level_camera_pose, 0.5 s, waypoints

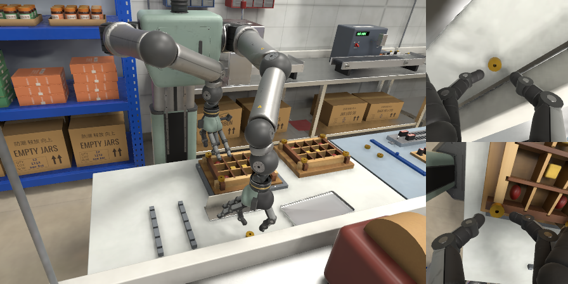R 12 609 1006, -1 100 0, 57 0 -82, 36, tips 0 -28 145, 23 102 129, 0 26 147, -23 101 131. L 152 653 634, -1 100 0, 92 1 -38, 38, tips 0 28 145, 23 -103 129, 0 -27 146, -23 -102 129. Base. Camera 713, 2 50 86, 100 -4 0
R503652502499600500557500418036t500500500i500500500m500500500r500500500 L538663408499600500592501462038t500500500i500500500m500500500r500500500 B500500500

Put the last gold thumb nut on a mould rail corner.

R503652501499600500557500418036i500499501r500503497 L536674408500600500592500461038r500501501
